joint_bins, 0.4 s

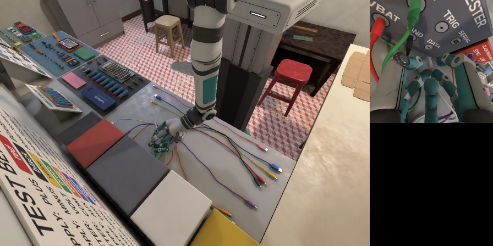R joints -22 87 103 41 -70 99, 570 39 46, 83 -33 -46, -38 -92 -3, 23, tips 0 -29 146, 28 -9 147, 6 7 146, 12 -17 93, -8 -3 146. Torso joints 940. Base. Camera 717 393 669, -40 -44 -80, -72 70 -3

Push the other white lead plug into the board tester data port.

133 126 129 130 130 107 35 128 128 128 128 128 128 128 128 128 128 128 128 128 128 128 128 128 128 128
